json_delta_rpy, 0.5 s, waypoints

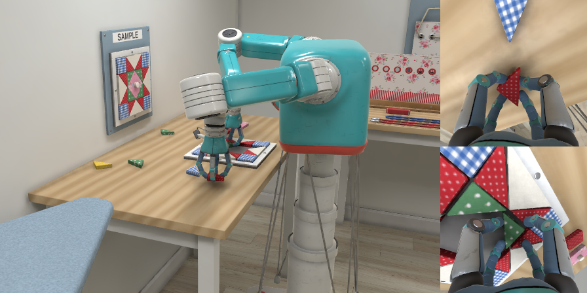R 331 -119 30, 17 -24 -96, -19 -96 21, 48, tips 0 -31 123, 31 0 123, 0 31 123, -30 0 123. L 308 217 27, 0 0 -100, 7 -100 0, 29, tips 0 18 120, 23 0 122, 0 -24 122, -18 0 121. Base. Camera 45 1485 535, 18 -93 -31, -98 -19 1

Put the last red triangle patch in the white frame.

{"right": {"position": {"x": 4.3, "y": -5.4, "z": 7.2}, "rotation": {"roll": 0.9, "pitch": 0.8, "yaw": 0.0}, "thumb": {"thumb_x": 0.0, "thumb_y": -0.3, "thumb_z": 0.3}, "index": {"index_x": 0.3, "index_y": 0.0, "index_z": 0.3}, "middle": {"middle_x": 0.0, "middle_y": -0.2, "middle_z": 0.0}, "ring": {"ring_x": -0.3, "ring_y": 0.0, "ring_z": 0.1}}, "left": {"position": {"x": 0.1, "y": 0.1, "z": 18.3}, "rotation": {"roll": 0.2, "pitch": -0.4, "yaw": -0.1}, "grip": 0.11, "thumb": {"thumb_x": 0.0, "thumb_y": -16.2, "thumb_z": -8.7}, "index": {"index_x": -33.1, "index_y": -2.0, "index_z": -22.1}, "middle": {"middle_x": 2.0, "middle_y": 32.1, "middle_z": -20.0}, "ring": {"ring_x": 25.0, "ring_y": -2.0, "ring_z": -16.0}}}
